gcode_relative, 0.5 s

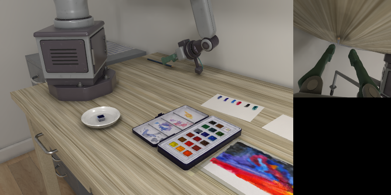R 306 202 791, -61 64 -46, -73 -69 1, 40. Camera 295 -799 1098, -8 90 -43, 100 8 -3

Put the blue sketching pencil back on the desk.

G91 G1 X13.1 Y-32.0 Z3.1 A0.1 B0.0 C-0.7 S40.0
